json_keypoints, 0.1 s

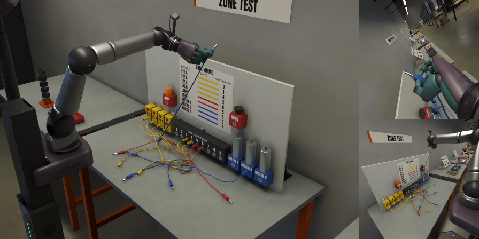R 584 -347 629, 82 -45 -35, -48 -88 0, 3, tips 18 33 107, 19 57 109, 7 45 63, -10 43 56, -22 42 51. Base. Camera -447 -1404 1077, 56 69 -45, 77 -64 -2
{"arm": {"points": [485.7, -293.4, 670.5, 590.0, -337.4, 629.0, 578.9, -357.6, 629.0], "thumb": [17.6, 33.4, 106.8], "index": [18.6, 57.3, 109.1], "middle": [6.5, 45.4, 62.6], "ring": [-10.0, 43.5, 55.9], "little": [-21.7, 41.7, 50.8]}, "base": [0.0, 0.0, 0.000]}

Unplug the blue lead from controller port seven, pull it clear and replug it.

{"arm": {"points": [485.6, -293.5, 670.8, 589.2, -338.8, 629.2, 579.6, -356.4, 629.2], "thumb": [18.8, 54.0, 93.4], "index": [23.3, 35.1, 91.0], "middle": [6.6, 45.4, 62.7], "ring": [-10.1, 43.6, 55.8], "little": [-21.2, 41.7, 50.9]}, "base": [-0.1, 0.0, 0.000]}
